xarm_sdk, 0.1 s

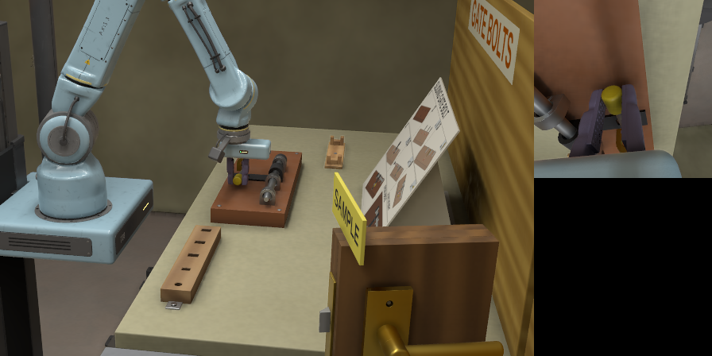R 416 19 54, 0 4 -100, -100 0 0, 18. Camera 669 -1487 610, -11 93 -34, 99 13 2
arm.set_servo_cartesian([415.6, 19.5, 53.7, 180.0, 2.3, -90.1])
arm.set_gripper_position(217)

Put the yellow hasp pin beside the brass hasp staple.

arm.set_servo_cartesian([416.2, 31.1, 53.7, 179.9, 1.9, -90.2])
arm.set_gripper_position(0)
